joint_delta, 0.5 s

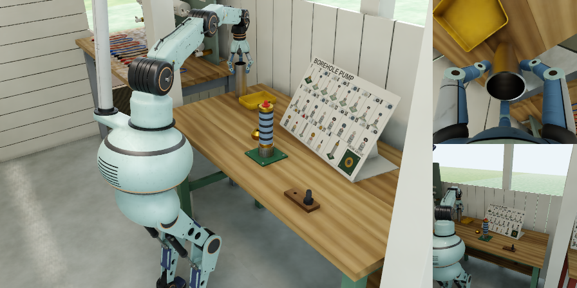R joints -17 63 35 -2 74 -82, 654 202 141, 0 0 -100, -16 99 0, 58, tips 0 -36 147, 33 19 147, -33 18 147. Torso joints 274. Base. Camera -880 -1169 880, 61 62 -49, 69 -72 -6

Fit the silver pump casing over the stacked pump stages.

R500495503500501500480t500520494i477486491m523487491
